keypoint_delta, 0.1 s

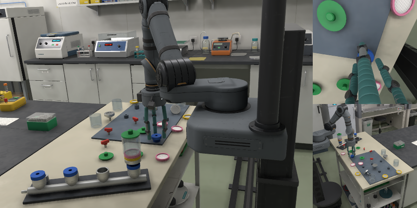R -31 523 1188, 0 100 1, 80 0 60, 57. Base. Camera 564, -2 31 95, 100 6 0

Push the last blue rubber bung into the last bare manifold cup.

R500504500
